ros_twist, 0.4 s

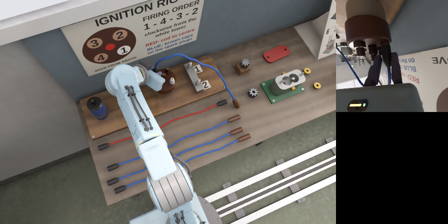R 618 -88 157, 38 -61 -69, 85 53 0, 23. Base. Camera 190 44 939, 31 -15 -94, -38 -92 2

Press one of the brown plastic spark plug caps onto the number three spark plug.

twist: {linear: {x: -0.071, y: 0.059, z: 0.085}, angular: {x: 0.01, y: 0.06, z: 0.09}}
gripper: {position: 0.023}
cmd_vel: {linear: {x: 0.000, y: 0.000}, angular: {z: 0.000}}
